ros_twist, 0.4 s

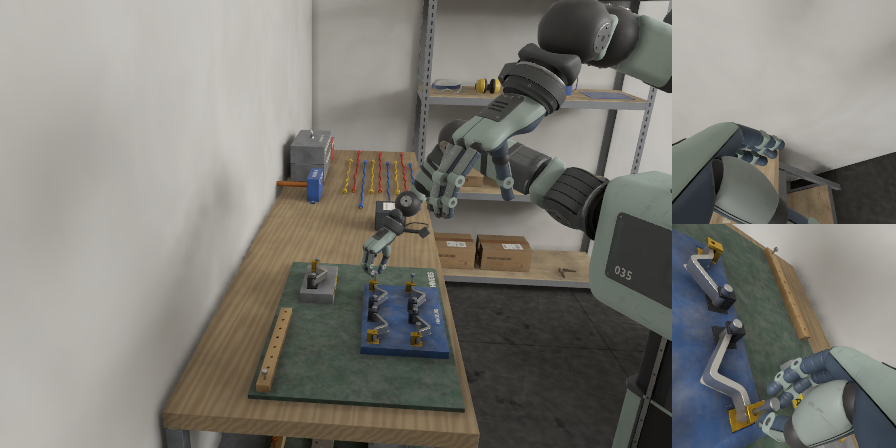R 287 -625 947, 4 2 -100, 99 9 5, 14, tips 12 27 104, 21 53 105, 5 52 105, -9 36 47. L 567 58 1415, 0 0 -100, -100 0 0, 81, tips 13 10 103, 18 -89 104, 3 -89 105, -11 -90 102. Base. Camera 951 507 1613, -40 -84 -38, -90 43 2

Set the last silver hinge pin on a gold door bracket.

right_twist: {linear: {x: 0.001, y: 0.002, z: 0.017}, angular: {x: 0.00, y: 0.00, z: 0.00}}
right_gripper: {position: 0.019}
right_thumb: {thumb_x: 0.002, thumb_y: -0.007, thumb_z: 0.000}
right_index: {index_x: -0.002, index_y: 0.004, index_z: 0.000}
right_middle: {middle_x: 0.000, middle_y: 0.003, middle_z: 0.000}
right_ring: {ring_x: 0.002, ring_y: -0.002, ring_z: 0.014}
left_twist: {linear: {x: 0.000, y: 0.000, z: 0.000}, angular: {x: 0.00, y: 0.00, z: 0.00}}
left_gripper: {position: 0.081}
left_thumb: {thumb_x: 0.000, thumb_y: 0.000, thumb_z: 0.000}
left_index: {index_x: 0.000, index_y: 0.000, index_z: 0.000}
left_middle: {middle_x: 0.000, middle_y: 0.000, middle_z: 0.000}
left_ring: {ring_x: 0.000, ring_y: 0.000, ring_z: 0.000}
cmd_vel: {linear: {x: 0.000, y: 0.000}, angular: {z: 0.000}}
